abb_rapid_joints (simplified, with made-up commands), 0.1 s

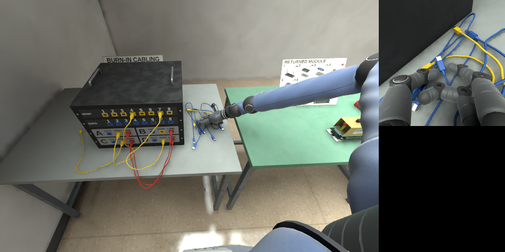R joints 91 54 -132 97 -3 5 -168, 844 -277 816, 45 59 -67, 56 -77 -29, 0, tips 0 -17 168, 15 21 178, -15 -25 119. Torso joints 757. Base. Head -14 46. Camera 135 -27 1573, 67 -16 -73, -24 -97 0
MoveAbsJ [90.8,54.5,-131.6,97.4,-2.5,5.2,-167.7], v10, fine, tool0;
g_MoveTo 0.0;
Set_thumb [0.0,-16.9,168.5];
Set_index [15.2,20.9,178.0];
Set_middle [-15.2,-25.1,118.7];
Set_torso [756.6];
Set_base [0.0,0.0,0.0];
Set_head [-13.7,46.2];

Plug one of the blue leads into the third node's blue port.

Set_thumb [0.0,-16.8,167.8];
Set_index [15.2,21.1,177.9];
Set_middle [-15.2,-25.2,118.7];
Set_head [-13.6,46.2];
